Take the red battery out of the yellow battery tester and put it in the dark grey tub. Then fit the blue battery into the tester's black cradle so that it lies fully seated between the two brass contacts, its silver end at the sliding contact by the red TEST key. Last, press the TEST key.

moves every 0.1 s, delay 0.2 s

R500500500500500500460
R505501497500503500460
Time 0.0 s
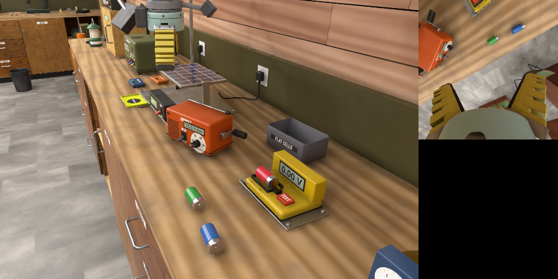C527 R479539415499600500503500400087e446492437

R514503491501509500460
R524504486501514499500
R531504484501517499460
R534503485501519499463
R535501487501520499500
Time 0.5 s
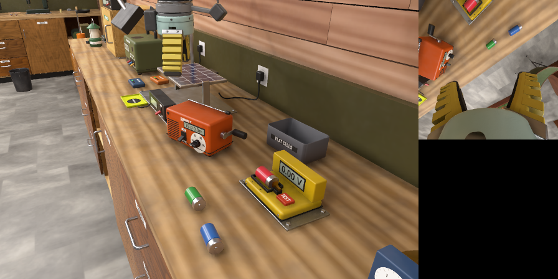C527 R487541410500600502486502401071e455494433

R535500490501520499500
R534500493501520499500
R535500497501520499500
R535499500500519499500
R533500503500519499500
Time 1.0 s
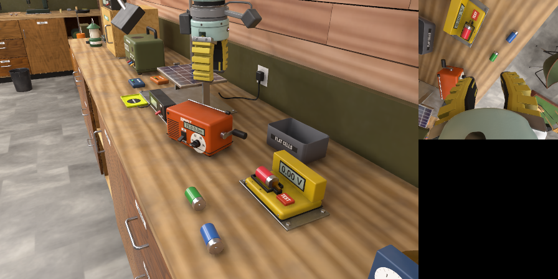C527 R504541405503600504453505412042e473495430

R531499506500519499500
R531499509501520499500
R530500512501520498500
R528500514501520498500
R526500516500520499500
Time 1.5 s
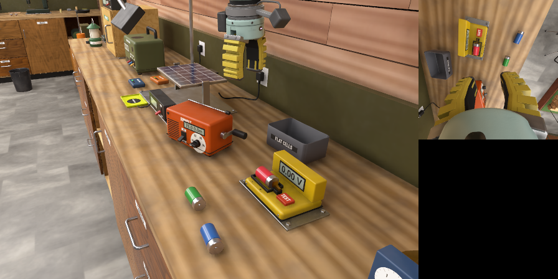C527 R519541408505600504428506430042e484495431

R524500516500518499500
R520501516500516499500
R513501511501511499500
R507500505
hold
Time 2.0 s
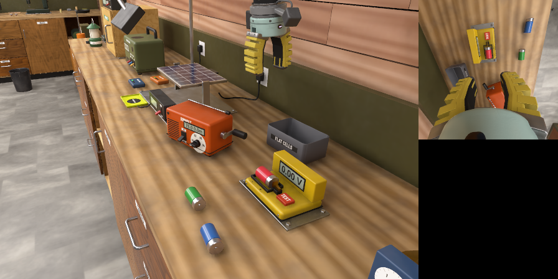C527 R531541416508600502411508456042e492496435

hold
R499500499
hold
R499503500
R500508500
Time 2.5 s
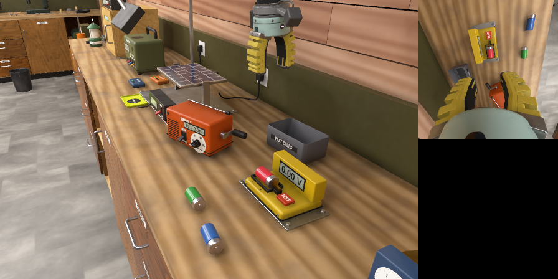C527 R532541416509600502410509458042e494496436

R500514500
Re500506502
R500513500e499513500
R500519500e499521500
R500525501e500525500
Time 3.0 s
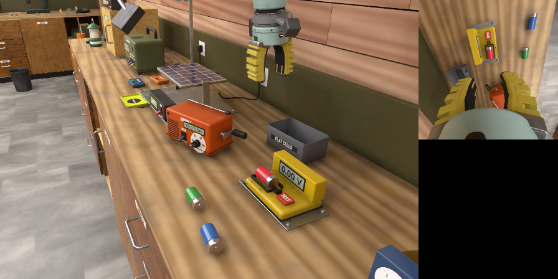C527 R532546416509600502410509458042e493499436

R500524500e500524500
R501523500e500525500
R500524500e500525500
R500524500e500524500
R500524500e500523501
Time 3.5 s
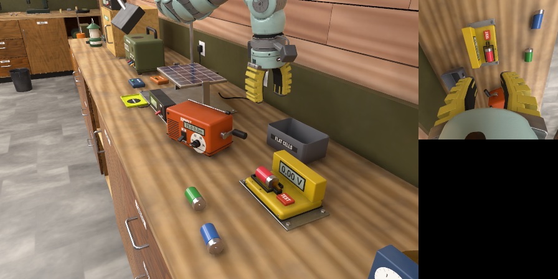C527 R532559416509600502410509457042e493512436

R501523500e500523501
R500525500e500525500
R499525500e499526500
R500524500e500525500
R500523500e500524500
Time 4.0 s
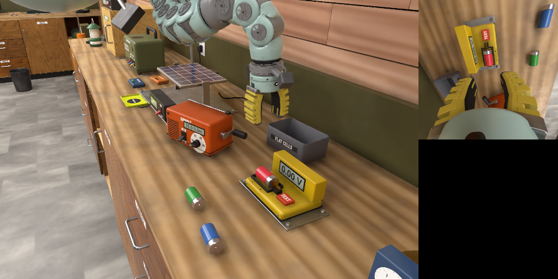C527 R532572416509600502410509458042e493525436

R500524500e500525500
R500525500e500526500
R500525500e500525500
R500522500e500522500
R500522500e500522500
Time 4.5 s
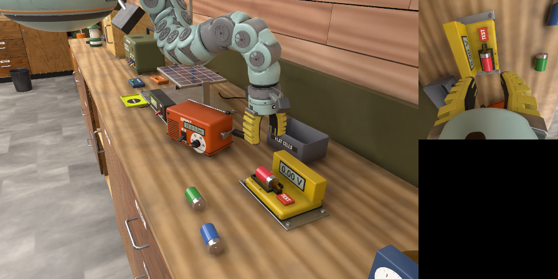C527 R532584416509600502410509457042e493537436

R500523500e500523500
R500523500e500524500
R500519500e500522499
R500514500e500517499
R500509499e500510499
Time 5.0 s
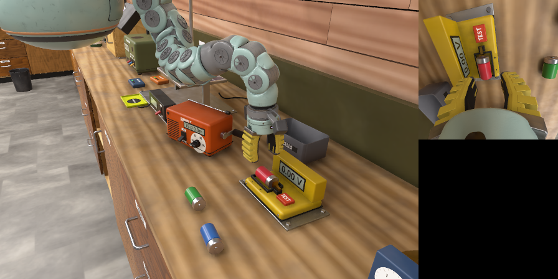C527 R532595416509600502410509458042e493549436

hold
R501500500
hold
hold
hold
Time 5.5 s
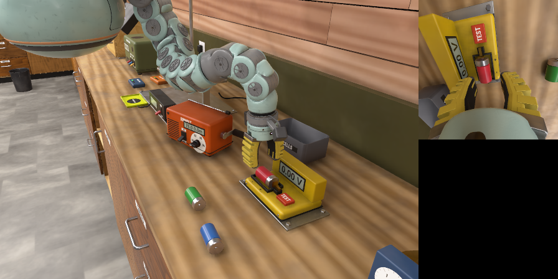C527 R532597416509600502410509458042e493551436

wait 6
R504510501
R508520503500501500500
R509524505
R507523503
R505521502
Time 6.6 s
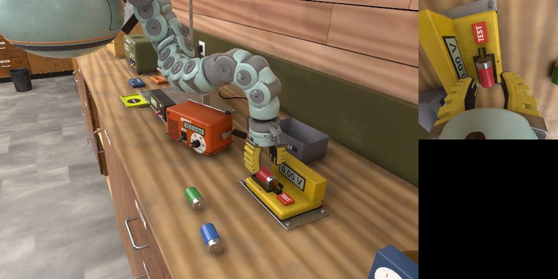C527 R534602417509600502410509458042e495553437

R503518501499500500476
R500511500
R500505500
hold
hold
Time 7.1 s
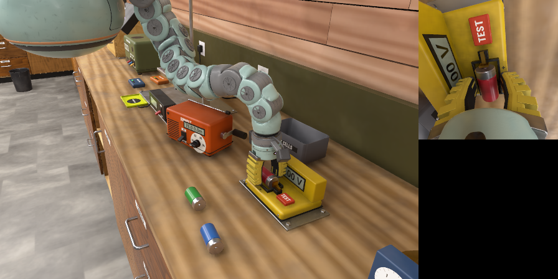C527 R535611418509600501410508458038e498558440

hold
R500501500
hold
hold
hold
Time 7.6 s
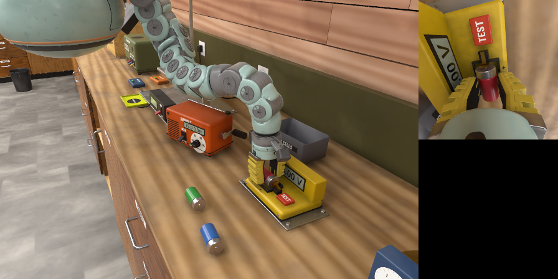C527 R535610418509600501409508458029e498558440

R499490500
R498478501500501500490
R502465505500504500500
R507460513501508500500
R515467526501513501504
R520480535501517502500
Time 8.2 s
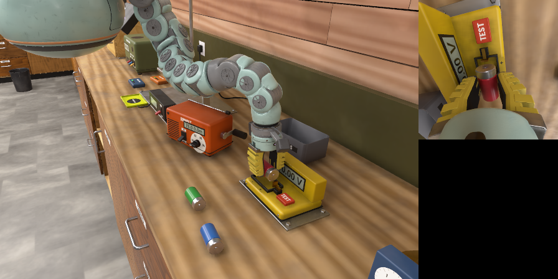C527 R536601419509600501408508462029e496552438

R524492541501519502500
R524499541500520502500
R523502540500521502500
R524502540501521501500
R524501540501520501500
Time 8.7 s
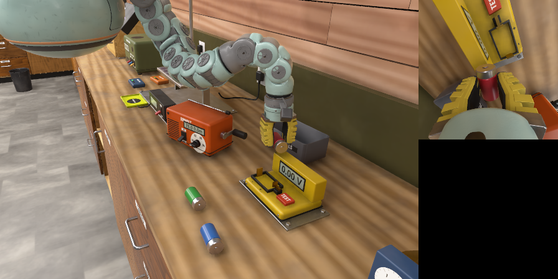C527 R546594437506600499401506491028e506550448

R524501540501520501500
R524501541501520501500e524495533
R523501540501520501500
R523501540501520501500
R523501538500520501500
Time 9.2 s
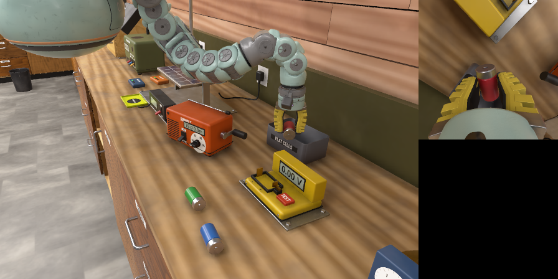C527 R558595457503600498404504527029e518549463

R520501533500517501500e520491539
R515500525500512500500e514490532
R508500513500507500500e506494517
R503499504
hold
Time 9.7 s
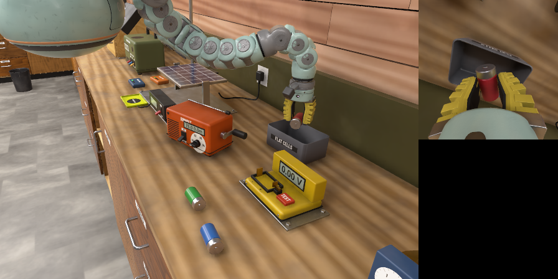C527 R568596473501600498415502553029e527546479

hold
hold
R500500500
R500501500
R500510499
R500520498499500501500e500507506
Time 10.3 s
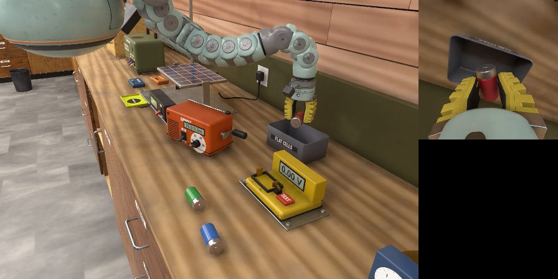C527 R568596474501600498416502554029e527546479

R499530498e501509510
R500533499
R500532499
R500528499
R500522500
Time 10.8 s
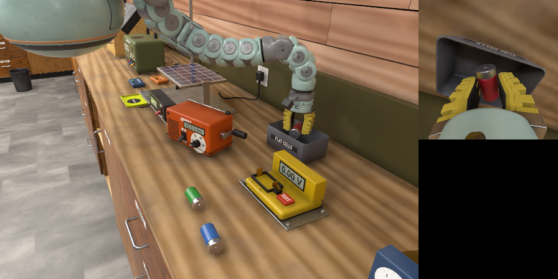C527 R568608473499600498416501554029e529550483

R501516499500500499520
R501509500500500500500
R501503499
hold
hold
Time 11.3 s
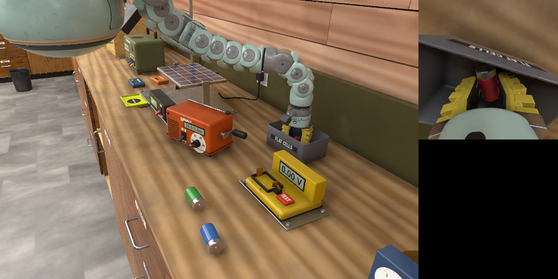C527 R568617473500600498416501554029e530553484

hold
hold
hold
hold
hold
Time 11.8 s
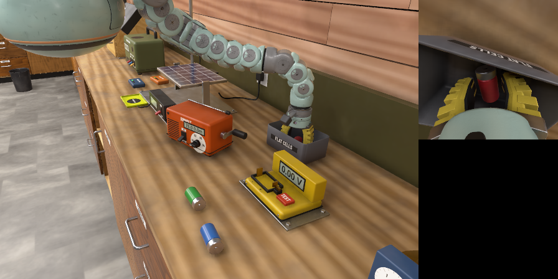C527 R568617473500600497416501554044e530553484

hold
R500489500
R499477500
R499462499
R496456495500499501500
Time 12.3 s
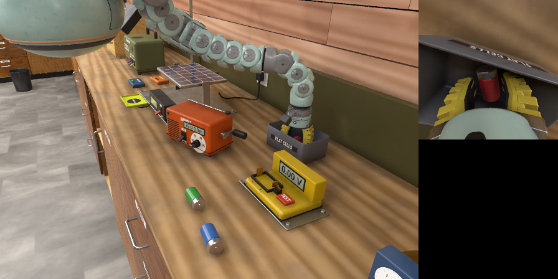C527 R568616473500600498416501554044e529552484

R488462483500496501500
R478475468499492501500e478493466
R470489457498490501500e471504451
R468497454498489501500e469509447
R467501453498488501500e469512449
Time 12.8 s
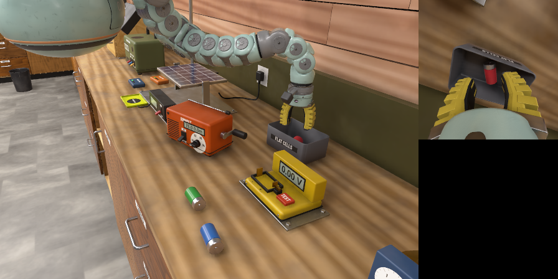C527 R562597465501600496412503547044e520546470

R466502453498488500500
R467501452499488500500
R467501452499489500500
R468500453498489500500
R468500454498488499500
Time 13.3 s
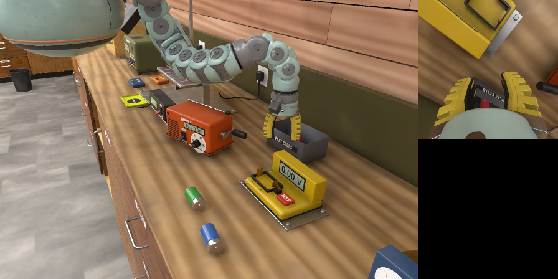C527 R546597442502600493404504528044e504549449

R468502454498488499500
R468504453498488500500
R468506453497488499500
R469507454497488499500
R467509454498489499500
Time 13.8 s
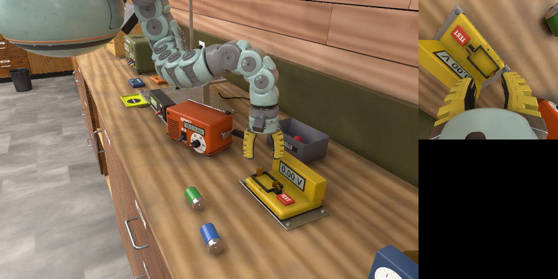C527 R530598418505599490400505507044e489549438

R468509454498489499500
R469508453498489499500e488514481
R470508454497488499500e493512480
R470506450497487498500
R467508451497488499500
